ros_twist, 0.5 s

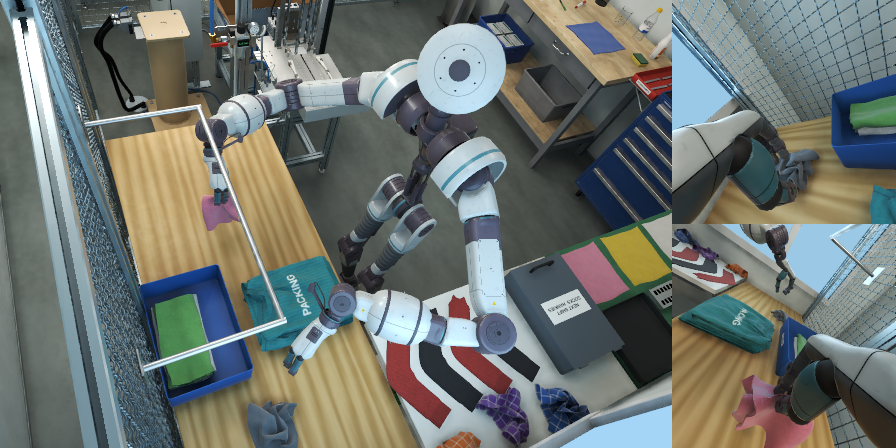R 649 -251 211, 4 10 -99, 32 94 11, 0, tips 19 42 153, 31 60 154, 6 61 155. L 675 388 220, 16 7 -98, -88 -44 -17, 40, tips 21 -28 153, 30 -88 154, 5 -88 155. Base. Camera 1042 704 1669, -41 -39 -82, -85 49 19

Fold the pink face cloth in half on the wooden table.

right_twist: {linear: {x: 0.005, y: 0.006, z: 0.031}, angular: {x: 0.08, y: -0.03, z: -0.48}}
right_gripper: {position: 0.000}
right_thumb: {thumb_x: 0.000, thumb_y: 0.000, thumb_z: 0.000}
right_index: {index_x: 0.000, index_y: 0.000, index_z: 0.000}
right_middle: {middle_x: 0.000, middle_y: 0.000, middle_z: 0.000}
left_twist: {linear: {x: 0.000, y: 0.000, z: 0.000}, angular: {x: 0.00, y: 0.00, z: 0.00}}
left_gripper: {position: 0.040}
left_thumb: {thumb_x: 0.000, thumb_y: 0.000, thumb_z: 0.000}
left_index: {index_x: 0.000, index_y: 0.000, index_z: 0.000}
left_middle: {middle_x: 0.000, middle_y: 0.000, middle_z: 0.000}
cmd_vel: {linear: {x: 0.000, y: 0.000}, angular: {z: 0.000}}
